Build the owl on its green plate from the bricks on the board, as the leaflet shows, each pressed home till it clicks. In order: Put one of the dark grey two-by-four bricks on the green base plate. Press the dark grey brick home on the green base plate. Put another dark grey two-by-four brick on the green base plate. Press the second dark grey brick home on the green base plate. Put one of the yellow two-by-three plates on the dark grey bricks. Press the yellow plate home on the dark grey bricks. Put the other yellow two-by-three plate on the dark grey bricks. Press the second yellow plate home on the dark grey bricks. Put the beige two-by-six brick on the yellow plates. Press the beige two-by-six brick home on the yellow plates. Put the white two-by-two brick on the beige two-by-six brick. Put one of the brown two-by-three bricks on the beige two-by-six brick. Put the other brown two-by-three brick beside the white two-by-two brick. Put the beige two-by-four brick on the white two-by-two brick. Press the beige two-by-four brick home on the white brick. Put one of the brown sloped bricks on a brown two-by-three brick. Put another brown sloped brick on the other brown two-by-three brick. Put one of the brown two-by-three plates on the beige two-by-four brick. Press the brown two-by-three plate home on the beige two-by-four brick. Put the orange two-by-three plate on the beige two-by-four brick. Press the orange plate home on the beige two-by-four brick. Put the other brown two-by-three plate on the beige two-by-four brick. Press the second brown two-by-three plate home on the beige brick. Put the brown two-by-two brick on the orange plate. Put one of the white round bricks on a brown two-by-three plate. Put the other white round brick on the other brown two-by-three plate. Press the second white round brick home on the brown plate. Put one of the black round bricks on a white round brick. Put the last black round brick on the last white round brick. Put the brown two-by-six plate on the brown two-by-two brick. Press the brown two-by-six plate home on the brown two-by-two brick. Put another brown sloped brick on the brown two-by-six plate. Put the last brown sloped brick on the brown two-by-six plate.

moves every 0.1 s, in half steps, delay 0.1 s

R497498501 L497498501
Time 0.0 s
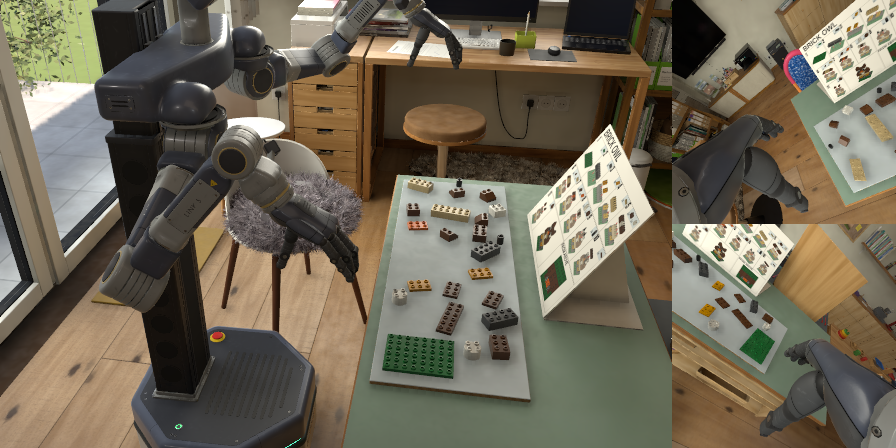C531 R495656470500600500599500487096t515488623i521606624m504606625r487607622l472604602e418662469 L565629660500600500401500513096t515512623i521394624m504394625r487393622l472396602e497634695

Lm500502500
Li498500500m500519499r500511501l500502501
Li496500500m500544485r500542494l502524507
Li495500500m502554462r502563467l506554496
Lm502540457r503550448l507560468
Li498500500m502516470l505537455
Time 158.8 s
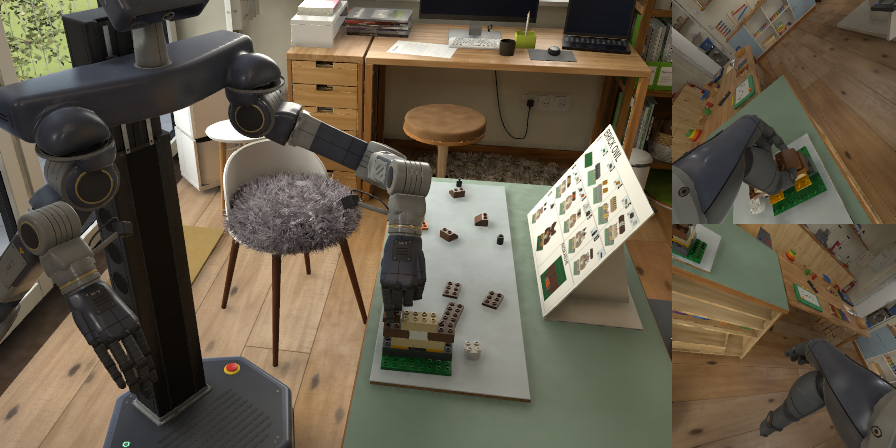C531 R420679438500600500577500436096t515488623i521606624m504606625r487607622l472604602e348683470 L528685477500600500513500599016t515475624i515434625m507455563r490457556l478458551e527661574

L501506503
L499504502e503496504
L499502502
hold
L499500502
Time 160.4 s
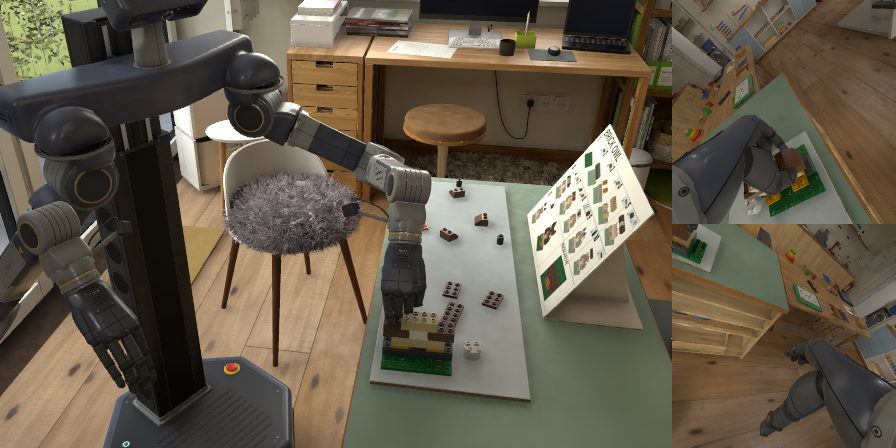C531 R420679438500600500577500436096t515488623i521606624m504606625r487607622l472604602e348683470 L528689477500600499513500599015t515475624i515435625m507455563r490457556l478458551e526662575

L499506502
L501504503
L500502504500500500500
L498502503
L499502502
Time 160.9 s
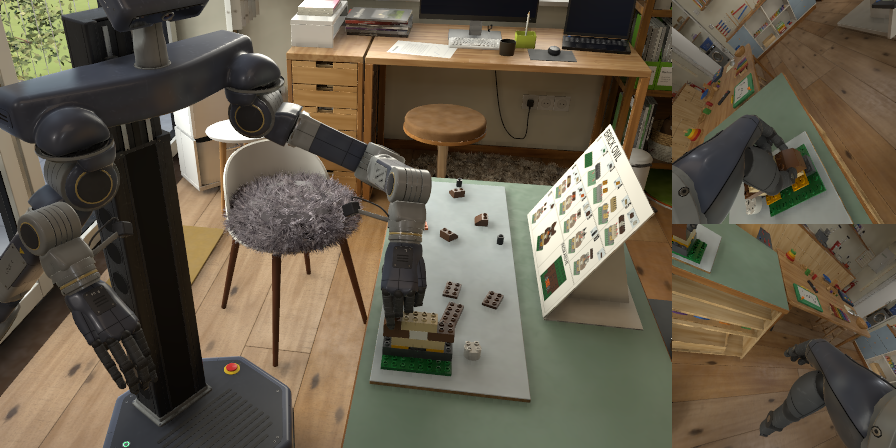C531 R420679437500600500577500436096t515488623i521606624m504606625r487607622l472604602e348683470 L528688477500600500513500599015t515475624i515434625m507455563r490457556l478458551e526662575

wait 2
Lt500488497i502512497
L499500502t500499500i500501500
Lt500501500i500499500
L499496502t500503500i500498500
L500482504t500503500i500497500
L502466508500498500500t500506500i500492500m500501503r500501502l500501501
L509464528500494500500t500504500m500501507r500500504l501502505
L519468552500490500500t500502500i500496500m500502507r500501504l500501503
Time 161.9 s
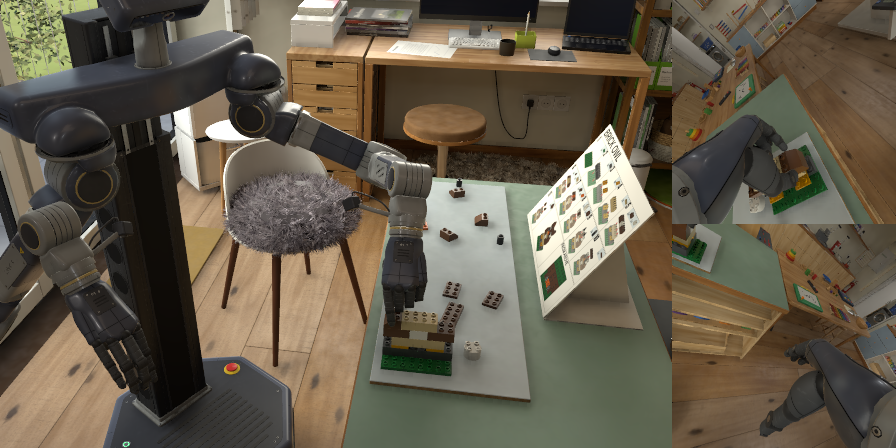C531 R420679437500600500577500436096t515488623i521606624m504606625r487607622l472604602e348683470 L528685477500600500512500599023t515480624i515429626m507455564r490457556l478458551e527660575

L533482580500486500500m500500506r500503504l501502503e499504568
L540498600500482500500m499500504r500502504l501502503e491514586
L542508609500480500500m499500503r500501505e479524591
L542512609500478500500m500500502e470526586
L543514607502476501500l500500501e464526581
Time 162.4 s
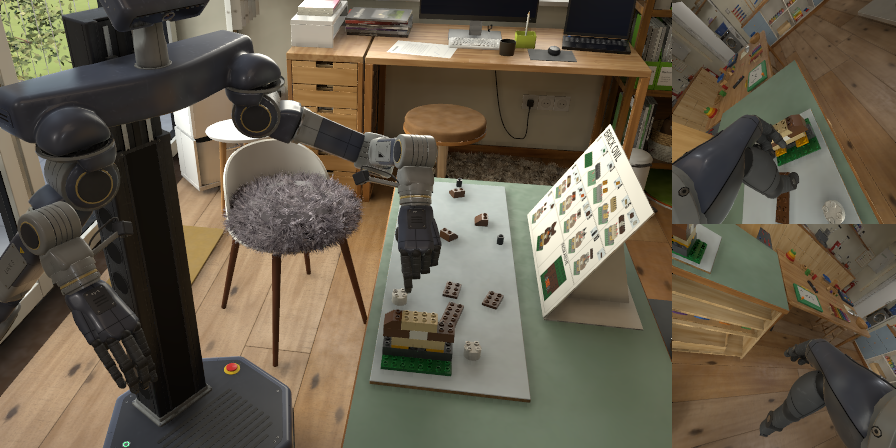C531 R420679438500600500577500436096t515488623i521606624m504606625r487607622l472604602e348683470 L537682499500600500497500600026t515482624i515425626m506457573r490460564l479462557e525663594

L543516607502474501500r500500501l500500501e458526575
L543516607500474500500e454524570
L542518606500474500500l500499501e450522564
L542518606502474501500e450520557
L542518606503474499500e449518550
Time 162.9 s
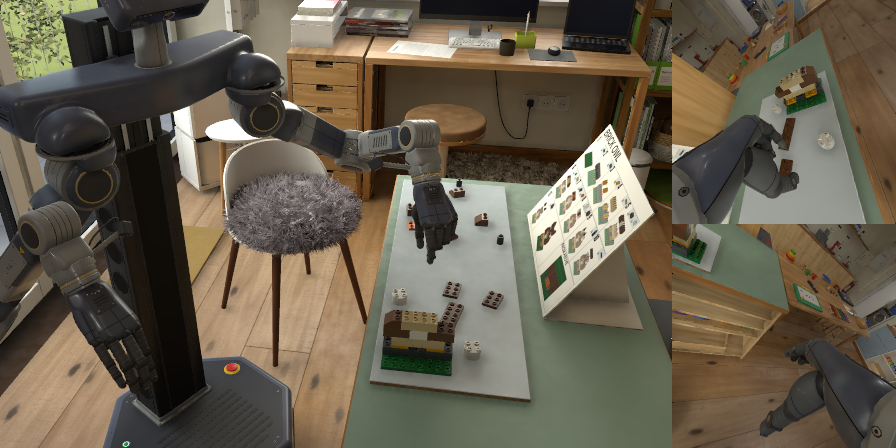C531 R420679438500600500577500436096t515488623i521606624m504606625r487607622l472604602e348683470 L550686529500600499473501596026t515482624i515425626m506456574r490460566l479462559e512670615

L543518607501474498500e450516543
L543518607500476500500e453512538
L543518607500478500500e457508531
L542518606502480501500e463506525
L538518597503482499500e472502521
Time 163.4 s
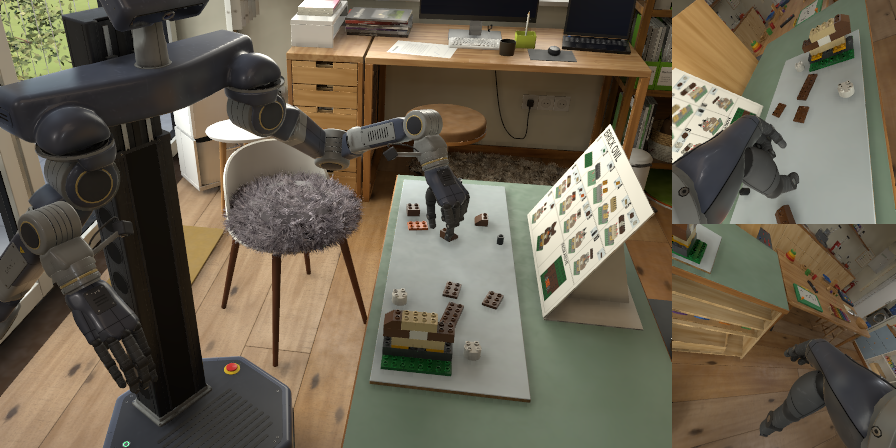C531 R420679438500600500577500436096t515488623i521606624m504606625r487607622l472604602e348683470 L562692559500600499451501587026t515482624i515425626m506456574r490460566l478461559e498675627

L533518585501486498500e477502517
L522520558500490500500e483504509
L511520529
L503514511
hold
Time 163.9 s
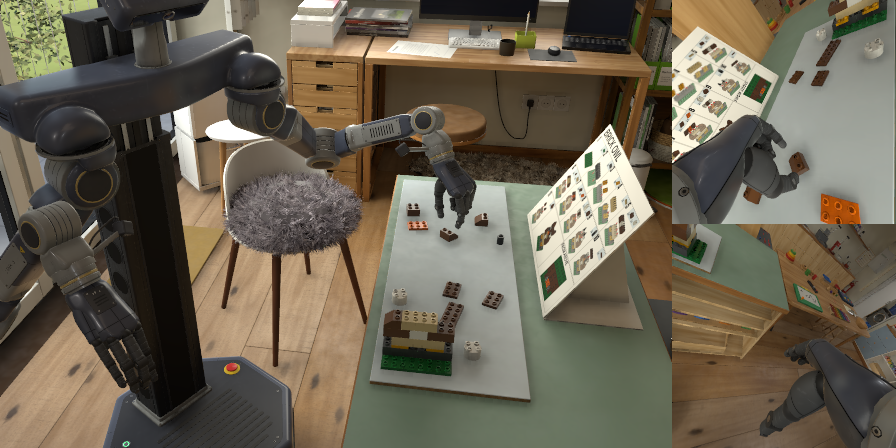C531 R420679438500600500577500436096t515488623i521606624m504606625r487607622l472604602e348683470 L570697578500600500441500581026t515482624i515425626m506456574r490460566l478461559e493676630

L497498501501498498500
hold
L497498501500500500500
hold
L500500500
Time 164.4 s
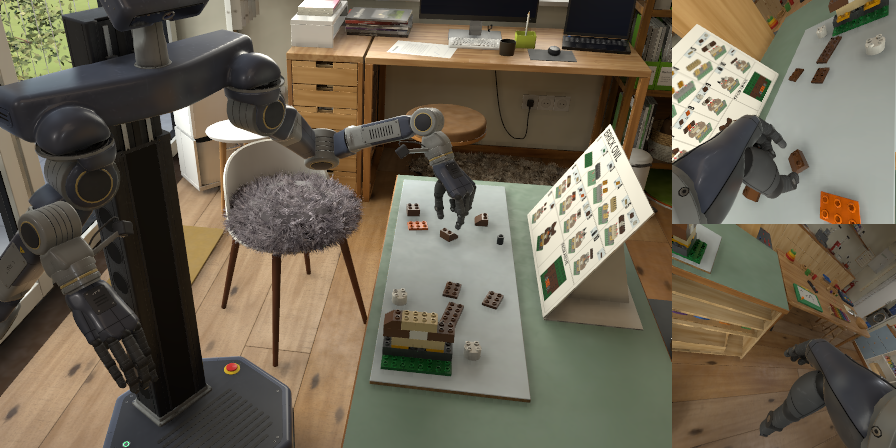C531 R420679438500600500577500436096t515488623i521606624m504606625r487607622l472604602e348683470 L570698579500600500441500580026t515482624i515425626m506456574r490460566l478461559e492676630

hold
L500502500
L500516500
L500532500
L500534500
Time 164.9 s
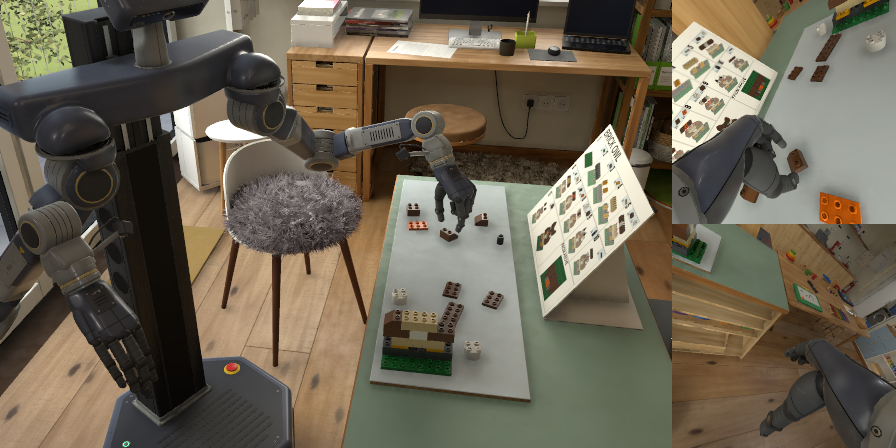C531 R420679438500600500577500436096t515488623i521606624m504606625r487607622l472604602e348683470 L570701578500600500441500581026t515482624i515425626m506456574r490460566l478461559e492677630

L500528500
L499516502
hold
hold
hold
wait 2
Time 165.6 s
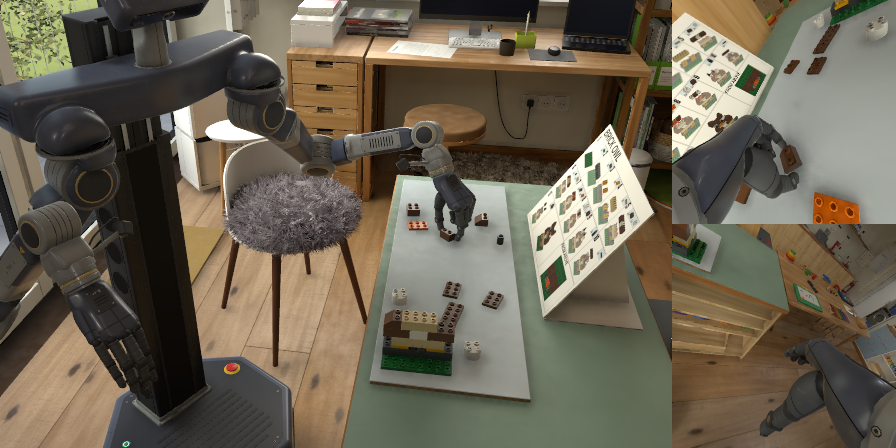C531 R420679438500600500577500436096t515488623i521606624m504606625r487607622l472604602e348683470 L570706578500600500441500580026t515482624i515425626m506456574r490460566l478461559e490680628

L498498499
hold
L498498499
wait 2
Lt500496500i500505500
Lt500495500i500506500
Li500506500
Lt500496500i500506500
Lt500496500i500506500
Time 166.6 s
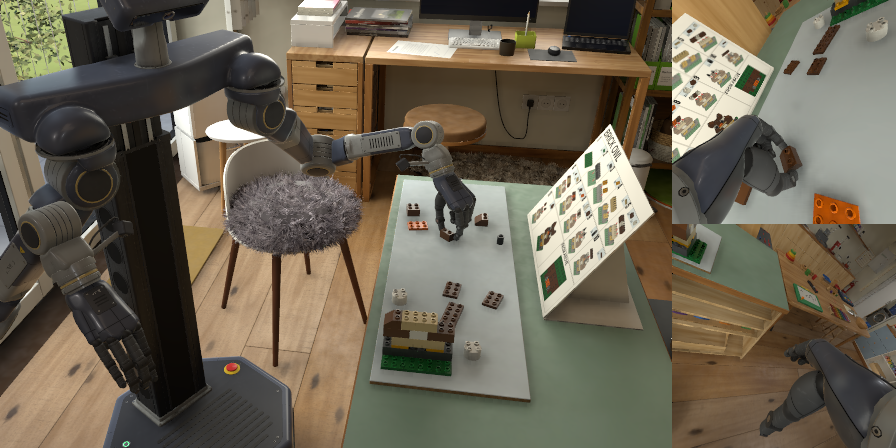C531 R420679438500600500577500436096t515488623i521606624m504606625r487607622l472604602e348683470 L570706578500600500441500580019t515478624i515430626m506456574r490460566l478461559e490680628

Li500507499
Lt501495499i501507498
Lt501489497i502512496m500500497r500500497l501500498
L497496501t502482495i503517494
L498478499500502500500i502516495m500500497r500500497l501499497
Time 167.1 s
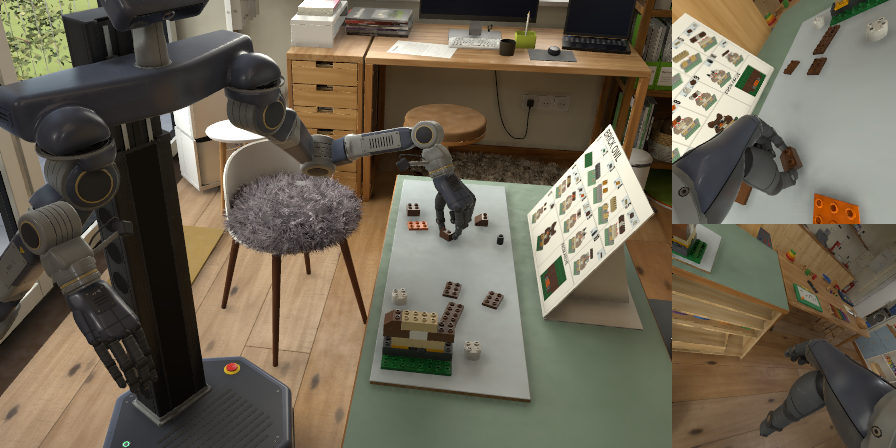C531 R420679438500600500577500436096t515488623i521606624m504606625r487607622l472604602e348683470 L570706578500600500441500580016t515477624i515435625m507456573r490460565l479461559e490680628

L498460492m500500497r500500497
L493452464500508500500m500500497r500500497l500500498e525476505
L487452433500514500500m500500497r500500497l500500498e539474496
L482460405500518500500e546480482
L479466390500522500500t501483496i503516495m500500497r500499497l500499498e554482469
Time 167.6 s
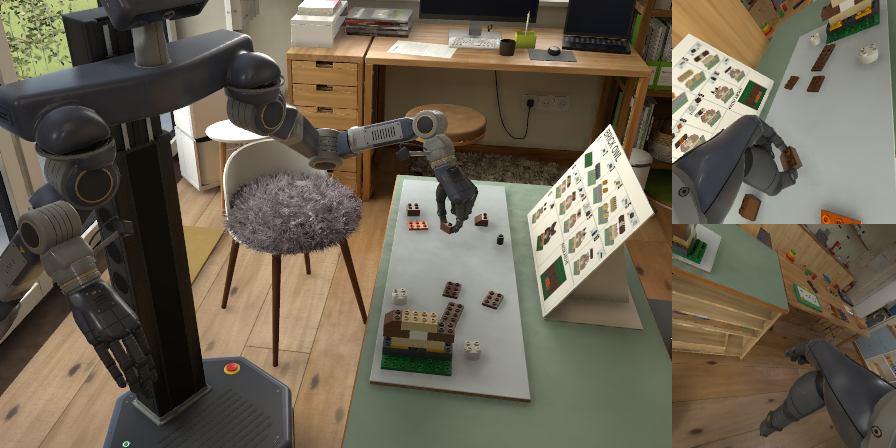C531 R420679438500600500577500436096t515488623i521606624m504606625r487607622l472604602e348683470 L569696570500600500446500584015t515476624i515435625m507456568r490460560l479460555e496675629

L479470383500524500500e558478462
L477474382498526499500m500500497r500499498l500499498e560476454
L477476382498528499500e561476445
L477474382500528500500m500499498r499499499l500499498e561472436
L477474382500530500500e559468428
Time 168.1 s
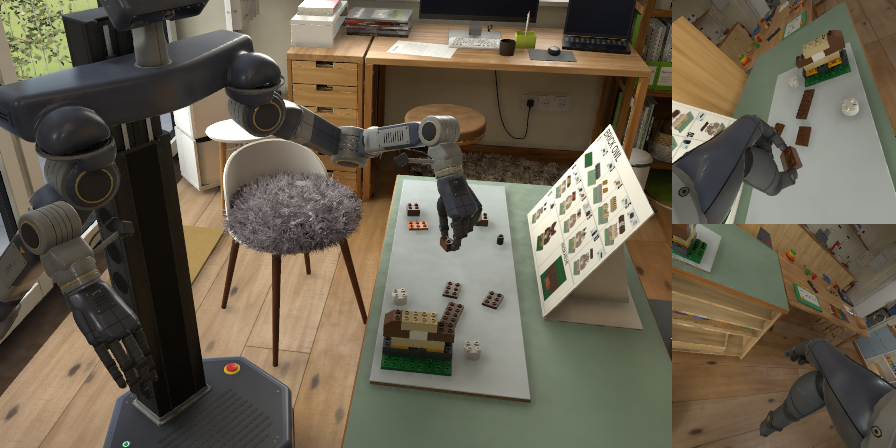C531 R420679438500600500577500436096t515488623i521606624m504606625r487607622l472604602e348683470 L563689538500600500467500594015t515476624i516435625m507456564r490459557l478459552e512669617

L479476383498530499500e553468422
L479476383498528499500r500499499e547466416
L477476382498528499500e540464408
L477478382498526499500e531466400
L478482384498524499500e523464398
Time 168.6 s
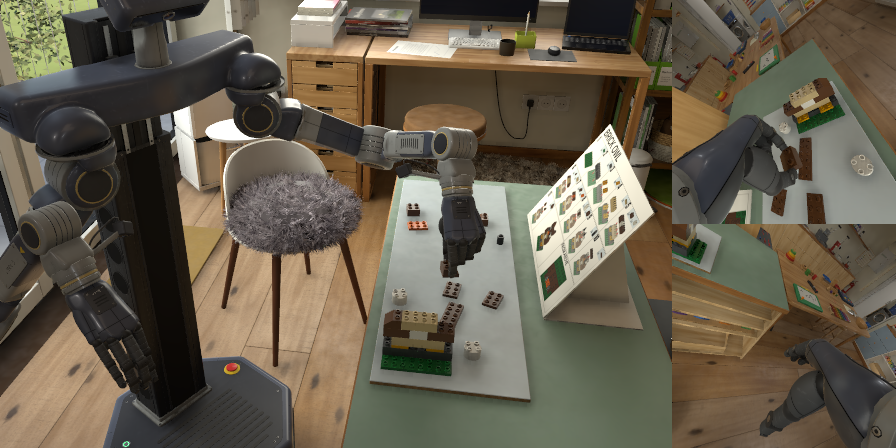C531 R420679438500600500577500436096t515488623i521606624m504606625r487607622l472604602e348683470 L558682504500600501495499600016t515476624i516435625m507455563r490457556l478458551e527659594

L479488390498520499500
L481494400498516499500
L486504428500512500500
L491512458500506500500
L497508485498502499500
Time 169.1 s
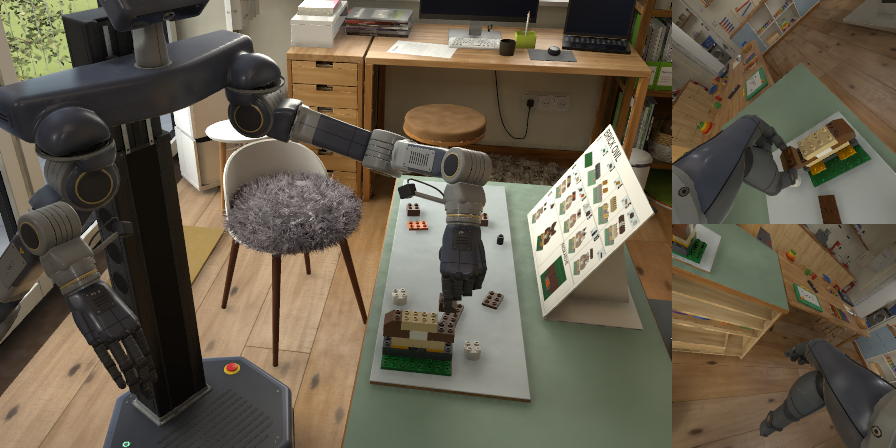C531 R420679437500600500577500436096t515488623i521606624m504606625r487607622l472604602e348683470 L553680476500600501513499599016t515476624i516435625m507455563r490457556l478458551e530651568

L498502499
hold
hold
hold
hold
hold
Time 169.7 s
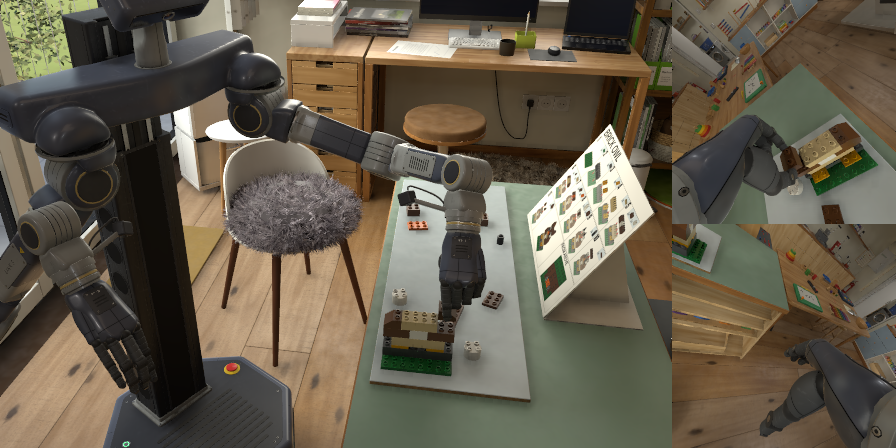C531 R420679438500600500577500436096t515488623i521606624m504606625r487607622l472604602e348683470 L552681473500600500514500599016t515476624i516435625m507455563r490457556l478458551e529651566

Lt503482495
L500500504
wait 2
Lt501483496
hold
L500504500
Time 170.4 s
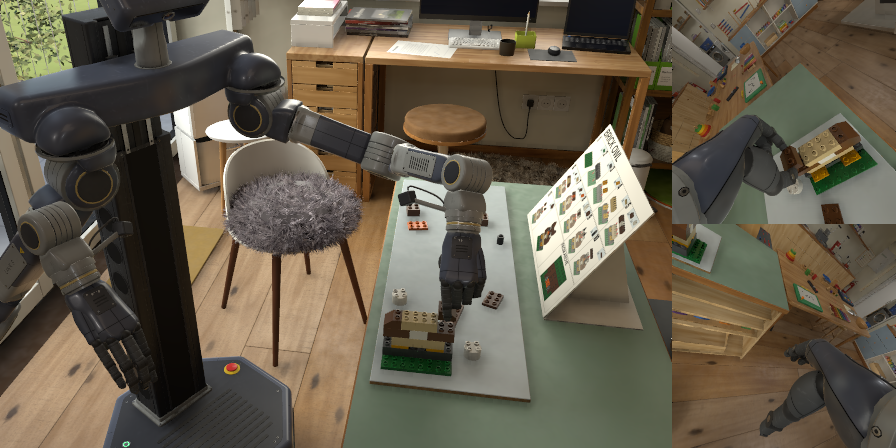C531 R420679438500600500577500436096t515488623i521606624m504606625r487607622l472604602e348683470 L552681474500600500514500599016t516476624i516435625m507455563r490457556l478458551e529651567

L501512498500502500500
L501518498
L500518500
L497516501
L496510503
